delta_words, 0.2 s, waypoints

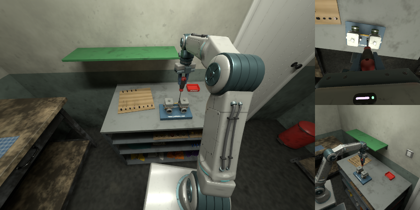R 159 381 569, 1 100 -7, 96 1 28, 31. Camera 671, 0 72 69, 100 0 0

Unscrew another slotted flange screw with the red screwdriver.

R left 2 down 1 away 4 tipaway 1 close 9
